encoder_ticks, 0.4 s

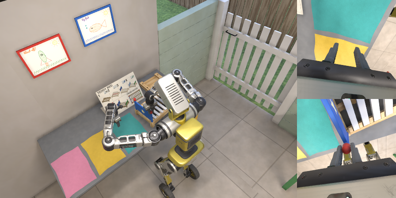R joints 104 12 -95 107 103 -84 101, 336 24 212, 0 0 -100, -12 -99 0, 23. L joints 105 63 -99 104 98 -94 -49, 426 310 222, 0 0 -100, -100 -1 0, 45. Torso joints 400. Base. Camera -561 641 1606, 55 -37 -75, -63 -78 -7
3236,2183,968,3266,3218,1092,3193,23,3246,2770,925,3232,3161,983,1487,45,400,0,0,2048

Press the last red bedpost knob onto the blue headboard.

3232,2183,965,3266,3217,1093,3190,0,3247,2770,926,3231,3162,981,1487,45,399,0,0,2048
